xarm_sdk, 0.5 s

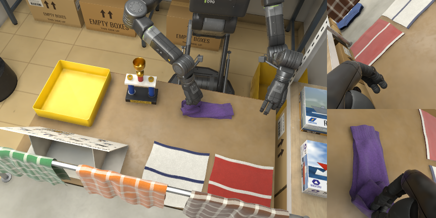R 516 -84 56, -15 -22 -96, 56 78 -27, 0, tips 16 37 125, 24 49 125, 7 49 125, -10 43 56, -22 41 51. L 547 241 127, 0 0 -100, -96 28 0, 44, tips 15 -17 125, 24 -76 125, 6 -76 125, -10 -40 66, -21 -39 59. Base. Camera 1293 -111 1173, -53 -7 -84, -14 99 1
right.set_servo_cartesian([515.7, -83.5, 56.1, -164.3, 0.2, 144.5])
right.set_gripper_position(0)
right.move_thumb(15.5, 36.9, 125.2)
right.move_index(24.4, 49.4, 125.3)
right.move_middle(6.9, 49.4, 125.5)
right.move_ring(-9.9, 43.0, 55.9)
right.move_little(-21.8, 41.5, 51.0)
left.set_servo_cartesian([546.9, 241.1, 127.0, 179.9, 0.2, -106.5])
left.set_gripper_position(391)
left.move_thumb(14.9, -17.2, 124.5)
left.move_index(23.9, -76.3, 125.4)
left.move_middle(6.0, -76.5, 125.0)
left.move_ring(-9.9, -39.9, 66.0)
left.move_little(-21.1, -39.4, 59.0)
base.move(0.0, 0.0, 0.0)

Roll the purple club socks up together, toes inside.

right.set_servo_cartesian([523.5, -61.8, 60.8, -154.0, 0.2, 155.2])
right.move_thumb(19.2, 72.9, 107.5)
right.move_index(18.5, 33.0, 117.4)
right.move_middle(3.8, 33.1, 115.6)
right.move_ring(-10.0, 43.3, 55.7)
right.move_little(-21.4, 41.5, 50.9)
left.set_servo_cartesian([546.8, 241.5, 127.0, 179.9, 0.2, -106.4])
left.set_gripper_position(395)
left.move_thumb(14.4, -17.0, 124.2)
left.move_index(23.8, -76.2, 125.4)
left.move_ring(-9.9, -39.8, 66.0)
left.move_little(-21.5, -39.6, 58.6)
